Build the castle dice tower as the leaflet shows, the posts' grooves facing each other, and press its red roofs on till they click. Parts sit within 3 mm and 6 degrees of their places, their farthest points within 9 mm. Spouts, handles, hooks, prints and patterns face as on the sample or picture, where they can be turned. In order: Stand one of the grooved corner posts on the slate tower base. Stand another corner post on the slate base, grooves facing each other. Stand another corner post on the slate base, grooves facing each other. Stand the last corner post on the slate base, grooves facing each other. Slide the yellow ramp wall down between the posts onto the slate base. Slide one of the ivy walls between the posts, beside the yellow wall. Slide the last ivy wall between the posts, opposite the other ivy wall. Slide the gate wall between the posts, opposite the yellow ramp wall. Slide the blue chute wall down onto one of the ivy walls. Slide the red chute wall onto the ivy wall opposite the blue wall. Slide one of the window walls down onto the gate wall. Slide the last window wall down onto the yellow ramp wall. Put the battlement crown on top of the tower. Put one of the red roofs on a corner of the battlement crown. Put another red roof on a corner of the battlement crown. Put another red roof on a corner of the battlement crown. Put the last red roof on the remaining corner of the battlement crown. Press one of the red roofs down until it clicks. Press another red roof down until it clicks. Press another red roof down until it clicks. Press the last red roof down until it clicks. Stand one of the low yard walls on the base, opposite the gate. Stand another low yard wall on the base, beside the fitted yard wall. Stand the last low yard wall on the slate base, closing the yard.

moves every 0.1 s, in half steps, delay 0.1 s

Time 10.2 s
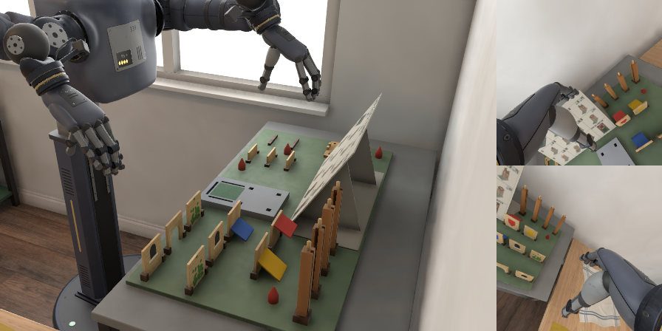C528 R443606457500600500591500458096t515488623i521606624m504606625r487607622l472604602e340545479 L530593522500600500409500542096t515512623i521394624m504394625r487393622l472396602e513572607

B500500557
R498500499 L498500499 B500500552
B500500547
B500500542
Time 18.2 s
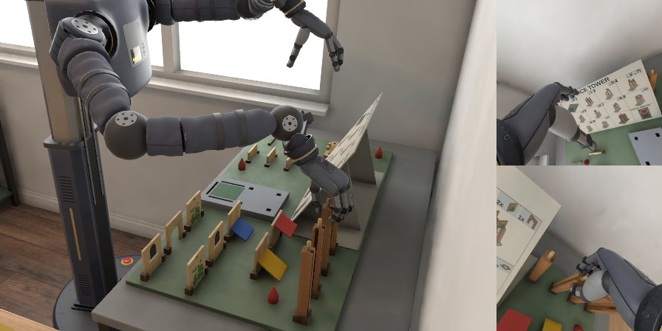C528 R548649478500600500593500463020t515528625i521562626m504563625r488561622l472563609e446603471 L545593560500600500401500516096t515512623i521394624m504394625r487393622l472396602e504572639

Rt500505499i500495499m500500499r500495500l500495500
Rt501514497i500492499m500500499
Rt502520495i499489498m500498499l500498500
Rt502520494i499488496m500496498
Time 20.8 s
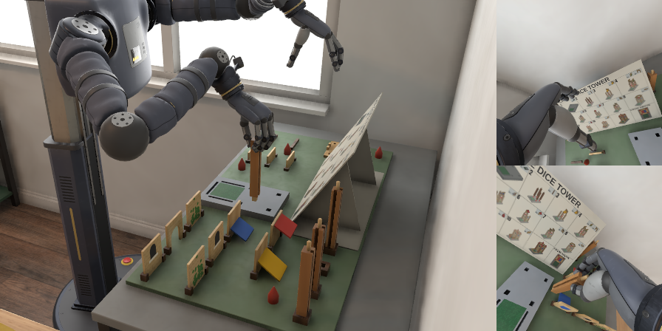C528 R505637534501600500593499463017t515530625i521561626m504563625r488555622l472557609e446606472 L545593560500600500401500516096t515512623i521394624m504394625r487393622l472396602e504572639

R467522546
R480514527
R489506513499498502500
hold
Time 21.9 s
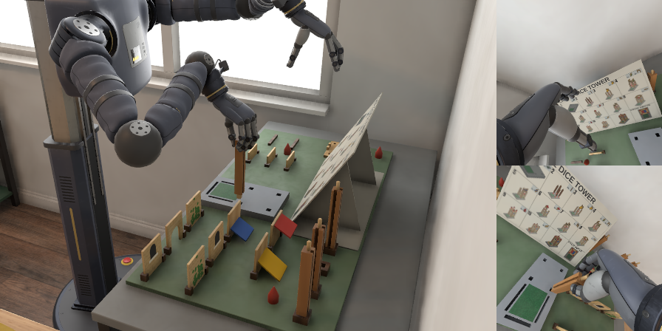C528 R500640541500600499593499463017t515530625i521561626m504563625r488555622l472557609e449610476 L545593560500600500401500516096t515512623i521394624m504394625r487393622l472396602e504572639

R500508500501504498500
R500516500501508498500
R500516500501506498500
R500514500
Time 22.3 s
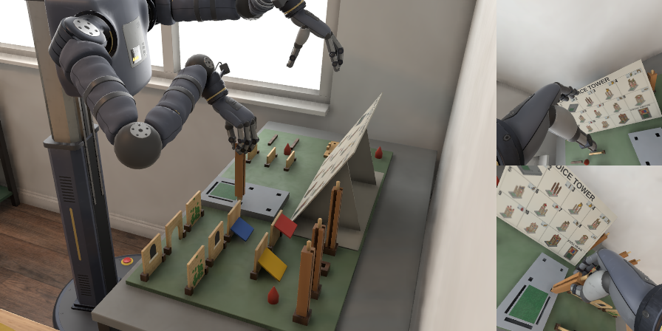C528 R500643541501600500592499460017t515530625i521561626m504563625r488555622l472557609e448611476 L545593560500600500401500516096t515512623i521394624m504394625r487393622l472396602e504572639

R498510499500502500500
R498506499
R500504500
hold
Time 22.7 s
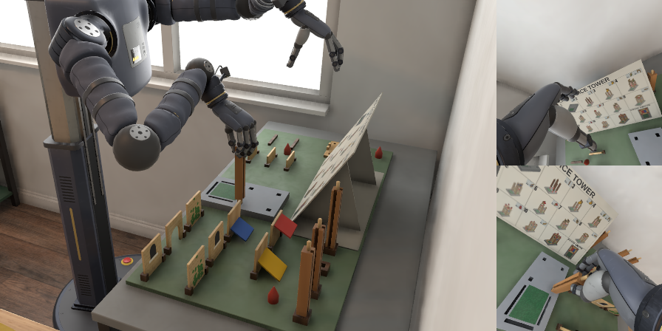C528 R500645541501600500591499459017t515530625i521561626m504563625r488555622l472557609e448612476 L545593560500600500401500516096t515512623i521394624m504394625r487393622l472396602e504572639

R500502500t502517495i499485495m500495499
R500504500
R500506500e499496497
R499508502e501496498
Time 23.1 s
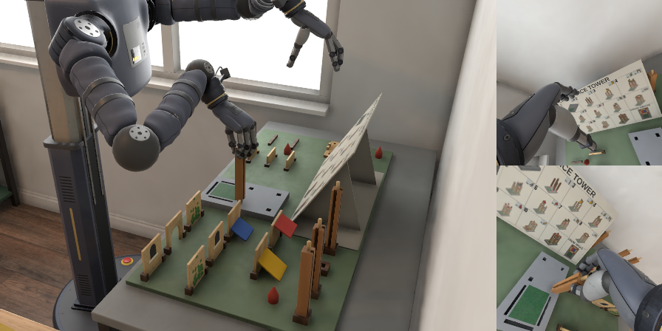C528 R500645541502600500591499459017t515530625i521561626m504563626r488555622l472557609e448612476 L545593560500600500401500516096t515512623i521394624m504394625r487393622l472396602e504572639

R500508500
hold
hold
hold
R498512499t503520494i499484495m501495498
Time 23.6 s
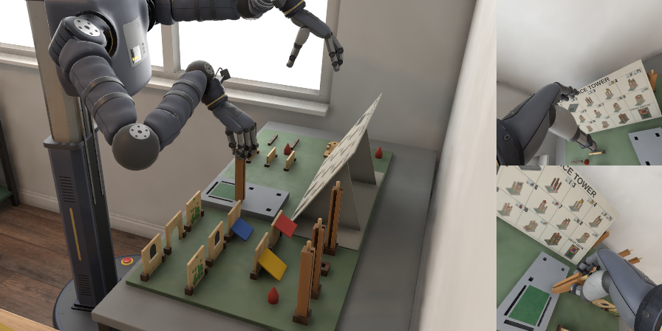C528 R500646541502600500591498459017t515530625i521561626m504563626r488555622l472557609e448612476 L545593560500600500401500516096t515512623i521394624m504394625r487393622l472396602e504572639

R500518500i499484494
R500520500500500500500
R500522500
R499520497
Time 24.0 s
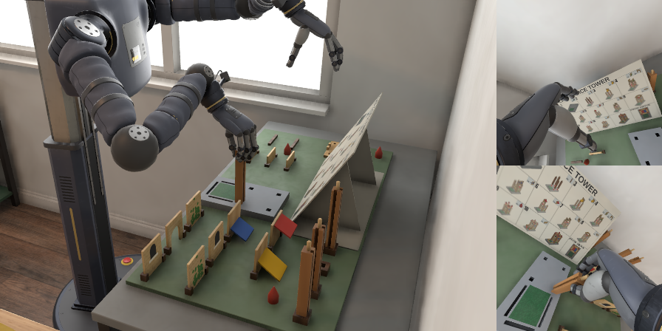C528 R500648541502600500591498459017t515530625i520561626m504562625r488555622l472557609e447613476 L545593560500600500401500516096t515512623i521394624m504394625r487393622l472396602e504572639

R499518497
hold
R498514499
hold
hold
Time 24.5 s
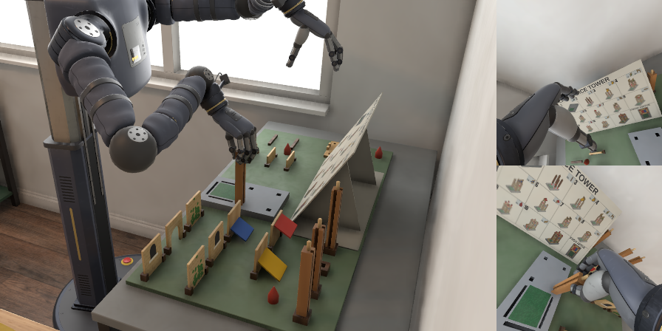C528 R500649541503600500591498459017t515530625i520561626m504562625r488555622l472557609e446613476 L545593560500600500401500516096t515512623i521394624m504394625r487393622l472396602e504572639

hold
R498506499
R498502499500500500500t502515496i500488496m500497499
R500502500t501505499i500496499m500499500
Rt500499500i500501500m500501500r500501500l500501500
R498502499t500498500i500502500m500502500r500503500l500503500
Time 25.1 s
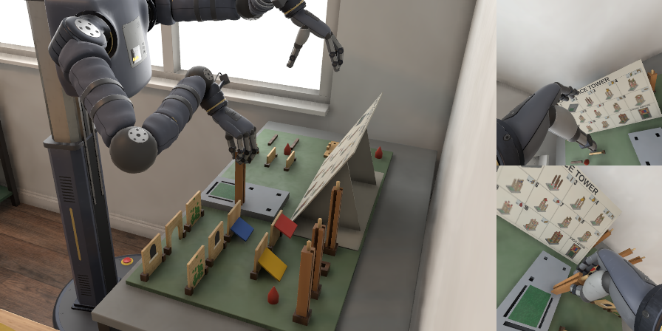C528 R500649541503600500591497459018t515529625i521561626m504563626r488555622l472557609e446613476 L545593560500600500401500516096t515512623i521394624m504394625r487393622l472396602e504572639

Rt500497500i500503500m500503500r500504500l500504500
Rt500496500i500504500m500504500r500505500l500505500
Rt500494500i500509500m500507500r500514500l499513500
Rt500496499i500507499l499512500
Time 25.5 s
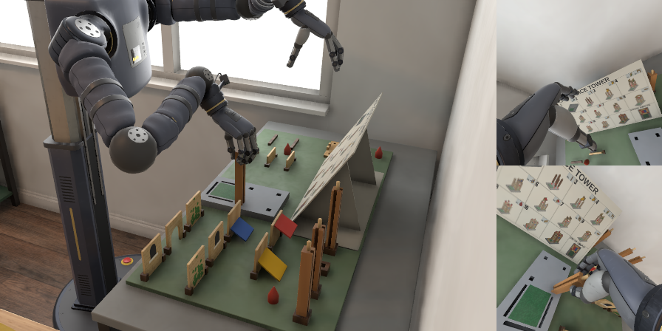C528 R500649541503600500591498459029t515524625i521567626m504568626r488563622l472565609e446613476 L545593560500600500401500516096t515512623i521394624m504394625r487393622l472396602e504572639

Rl501509500
hold
hold
hold
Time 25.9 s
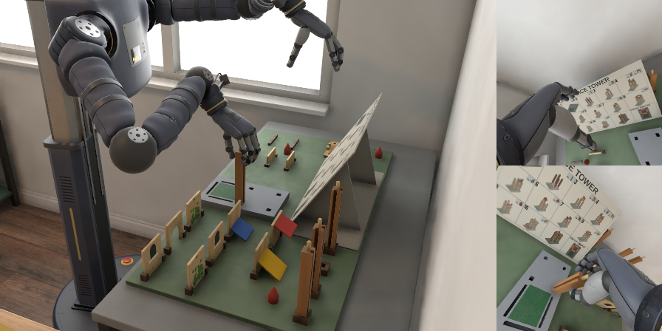C528 R500649541503600500591498459035t515522624i521572625m504571626r488572622l473573609e446613476 L545593560500600500401500516096t515512623i521394624m504394625r487393622l472396602e504572639

hold
R500484500 L502510513t500496501i500504501m500504500r500504500l500503502
R500466500 L504524527500498500500m500505500r500505500
R501446503 L507542547500494500500t500496501i500505501m500505500r500505500l500503502
R504434501 L508558562500492500500t500495501m500501500r500503500l500502501
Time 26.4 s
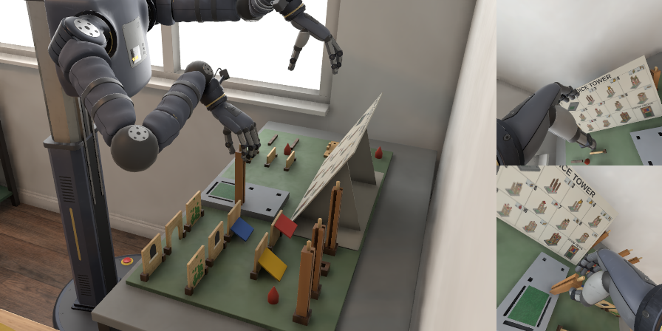C528 R500642540503600500591497459035t515522624i521572625m504571626r488572622l473573609e448611476 L545598566500600500401500514094t515508624i521399625m504398625r488398622l472399604e505576645

R517434489 L511568572500492500500t500490502i500505501m500501500r500502500l500502501
R533440473499498502500e508460488 L510570575500492500500t500497501i500501500m500501500
R554454455t500501500e498460480 L510572575499492502500t500495501i500503500m500503500
R568468443e491470482 L511572573499492502500t500505499i500498499m500501500
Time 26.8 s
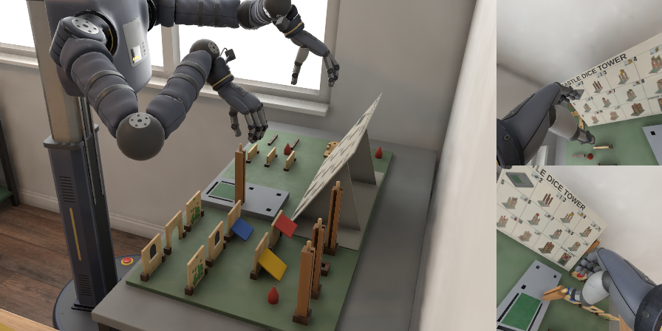C528 R507629535502600500592498460035t515522624i521572625m504571626r488572622l473573609e450603474 L548614582500600500400500508086t515502626i521403626m504400625r488400622l472400605e504586661

R576476437500498500500e492478487 L512572576502492501500t500499500i500500501m500501500
R579478436500498500500e497478490 L512572576500492500500t500504499i500498500
R579478436500498500500 L512572576500492500500
R579478436 L509570577500492500500i500499499e472528562
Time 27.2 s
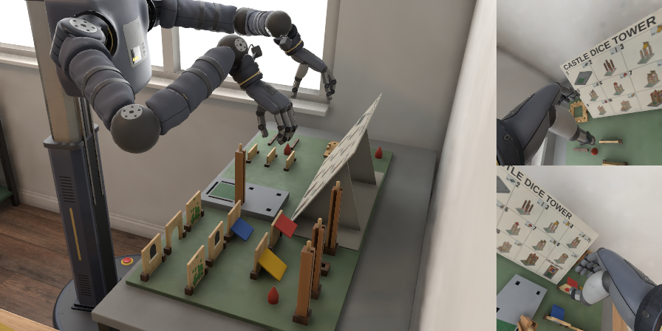C528 R525624521501600500592499461034t515523624i521572625m504571626r488572622l473573609e450598472 L550630599500600500400500502087t515504625i521404627m504401625r488400622l472400605e499595676

R579480436500498500500 L509572577500492500500i500495498e470522562
R579480436 L510572575500492500500
R579480436 L512570576500492500500
R576480437498498499500 L513570574500492500500
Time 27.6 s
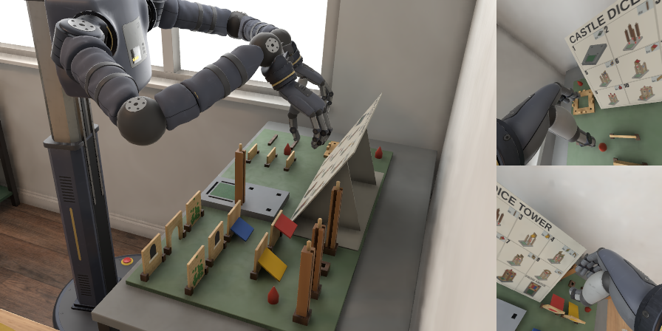C528 R542620507500600501593500462034t515523624i521572625m504571626r488572622l473573609e454595474 L552646616500600500400500496088t515505625i521403627m504401625r488400622l472400605e492600689

R573490442 L510564569500492500500
R564508448 L507556560500494500500
R538536469 L506542544500496500500
R512562489e497516501 L504526527500496500500
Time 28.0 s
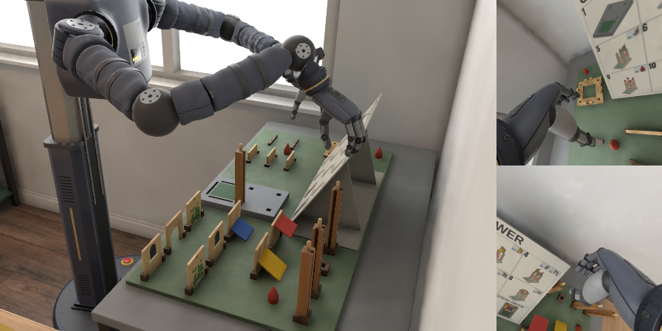C528 R556623497500600500593500463034t515523624i521572625m504572626r488572622l473573609e459594478 L554659630500600500400500491088t515505625i521403627m504401625r488400622l472400605e485604696

R501574498e490526499 L500510513
R499568497500500500500e491528501 L499502502
R500554500
R499534502
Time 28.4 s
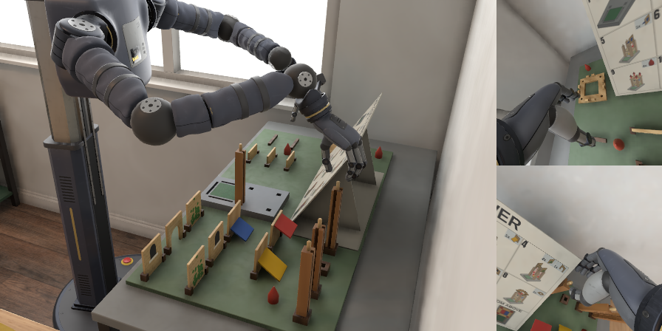C528 R556636496500600500593500463034t515523624i521572625m504572626r488572622l473573609e458599478 L554660631500600500400500490088t515505625i521403627m504401625r488400622l472400605e485604697

R499516502
hold
hold
hold
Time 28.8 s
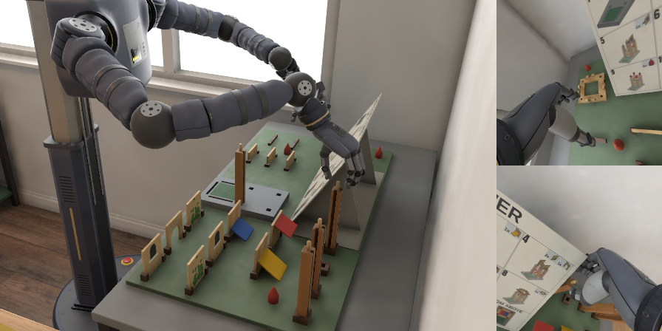C528 R556638496500600500593500463034t515523624i521572625m504572626r488572622l473573609e457600478 L554660631500600500400500490088t515505625i521403627m504401625r488400622l472400605e485604697

R500500500
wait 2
R500514500
R500528500
R500538500
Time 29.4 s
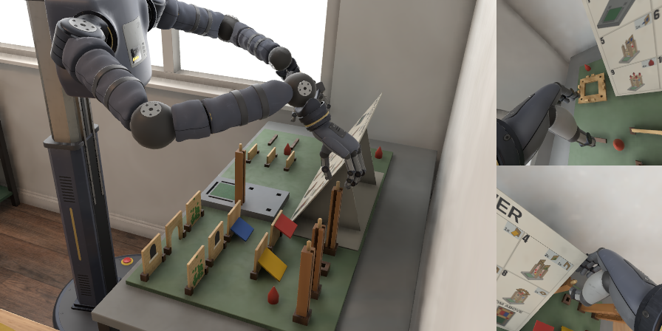C528 R556640496500600500593500463034t515523624i521572625m504572626r488572622l473573609e457602479 L554660631500600500400500490088t515505625i521403627m504401625r488400622l472400605e485604697

R498540499
R499536502
R499528502
hold
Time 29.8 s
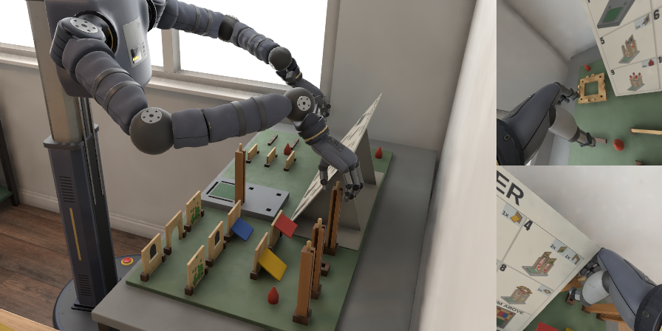C528 R556649496500600500593500463034t515523624i521572625m504572626r488572622l473573609e456605480 L554660631500600500400500490088t515505625i521403627m504401625r488400622l472400605e485604697

R500502500
hold
Rt500504500i500496500m500494499r500495500l500495500
hold
Rt500504500i500496500m500495500r500494500l500495500
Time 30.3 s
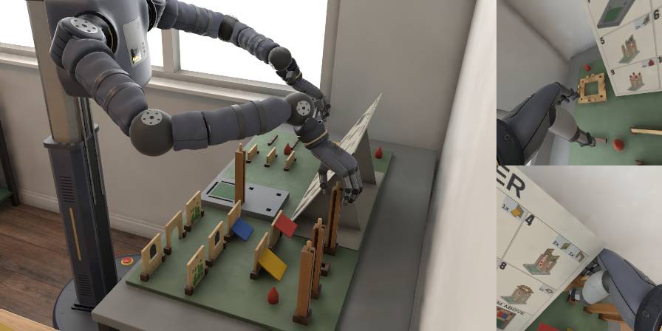C528 R556649496500600500593500463030t515525624i521570625m504568625r488569622l473571609e456605480 L554660631500600500400500490088t515505625i521403627m504401625r488400622l472400605e485604697

Rt500503500i500496500m500496500r500494500l500495500
Rt500503500i500496500m500496500r500494500l500495500
Rt500503500i500496500m500495500r500494500l500495500
Rt500504500i500496500m500496500r500494500l500495500
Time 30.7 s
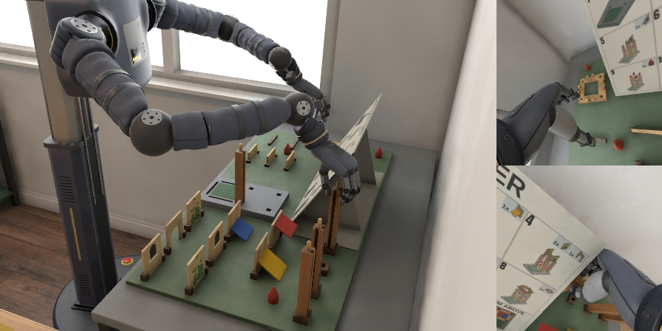C528 R556649496500600500593500463021t515528624i521565625m504563625r488562622l472564609e456605480 L554660631500600500400500490088t515505625i521403627m504401625r488400622l472400605e485604697

Rt500499500i500496500m500501500r500494500l500495500
Rt500501500i501500500m500499500r500498500l500497500
Rt501508498i500498499m500497499
Rt501515496i500495498m500495498
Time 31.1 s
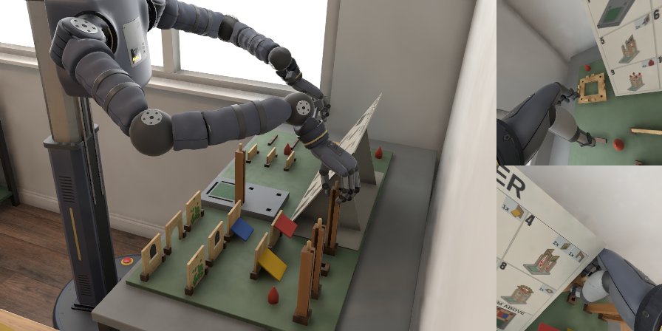C528 R556649496500600500593500463020t515527625i521563625m504562626r488556622l472559609e456605480 L554660631500600500400500490088t515505625i521403627m504401625r488400622l472400605e485604697

Rt502518495i499492498m500495498
Ri500491497m500494498
Rt501516495l500499500
Ri500490497
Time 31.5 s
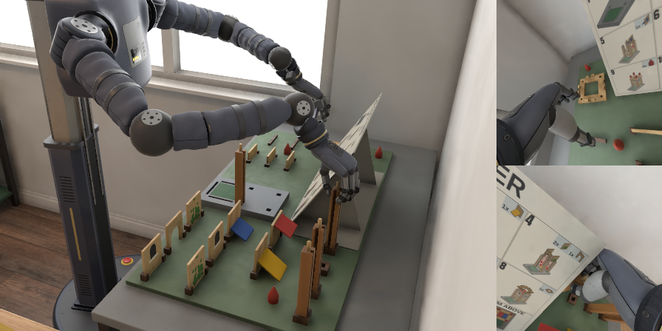C528 R556649496500600500593500463017t515531624i521563625m504562626r488557622l472559609e456605480 L554660631500600500400500490088t515505625i521403627m504401625r488400622l472400605e485604697

hold
hold
R500484500
R500464500
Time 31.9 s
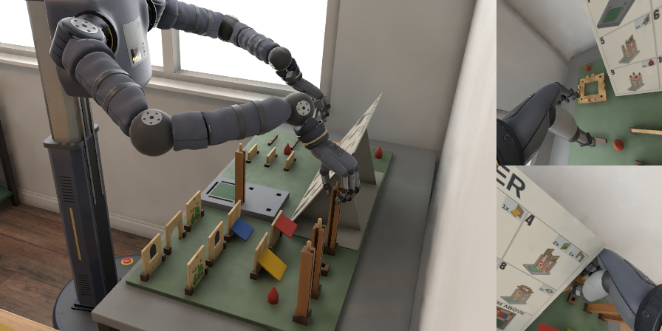C528 R556647496500600500593500463017t515531624i521563625m504562626r488557622l472558609e456605479 L554660631500600500400500490088t515505625i521403627m504401625r488400622l472400605e485604697

R500444500
R497432501
R497426501e506468494
R500426500e508462494
